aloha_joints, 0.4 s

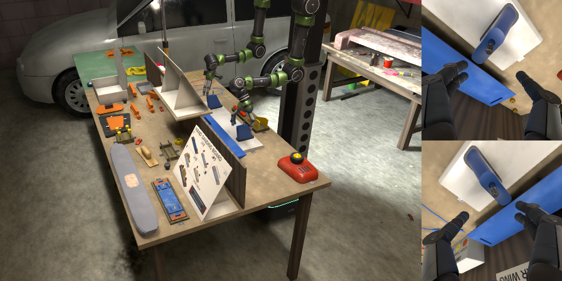R joints -7 -2 97 -32 -110 -50, 451 -235 119, 20 -1 -98, 58 81 11, 81, tips 0 -50 146, 12 49 147, -12 49 147. L joints -4 -1 95 -34 -110 -53, 452 261 118, 17 4 -98, -60 80 -7, 85, tips 0 53 146, 12 -49 147, -12 -50 147. Torso joints 812. Base. Camera 1306 1803 1154, -33 -77 -54, -92 40 -1
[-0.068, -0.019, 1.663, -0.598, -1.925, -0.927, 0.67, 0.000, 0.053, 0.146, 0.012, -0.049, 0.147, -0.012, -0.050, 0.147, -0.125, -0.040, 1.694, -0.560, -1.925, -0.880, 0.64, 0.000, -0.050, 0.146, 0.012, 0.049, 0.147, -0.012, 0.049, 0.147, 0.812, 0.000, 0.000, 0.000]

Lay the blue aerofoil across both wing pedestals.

[0.064, -0.009, 1.645, -0.346, -1.926, -0.375, 0.43, 0.000, 0.036, 0.146, 0.012, -0.031, 0.147, -0.012, -0.032, 0.147, 0.015, -0.035, 1.680, -0.294, -1.926, -0.340, 0.40, 0.000, -0.036, 0.146, 0.012, 0.035, 0.147, -0.012, 0.035, 0.147, 0.812, 0.000, 0.000, 0.000]
